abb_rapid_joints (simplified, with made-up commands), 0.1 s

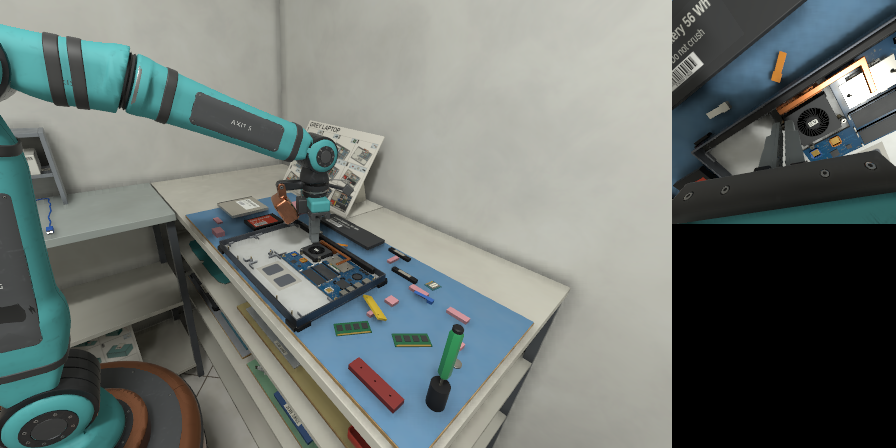R joints -5 1 111 0 68 -166, 642 50 47, 0 0 -100, -16 -99 0, 5. Camera 328 -593 431, 46 78 -43, 87 -49 5
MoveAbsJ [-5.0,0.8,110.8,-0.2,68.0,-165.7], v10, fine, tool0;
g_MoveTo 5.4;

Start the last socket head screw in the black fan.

MoveAbsJ [-4.8,0.9,111.2,0.3,67.5,-155.1], v30, fine, tool0;
g_MoveTo 0.0;
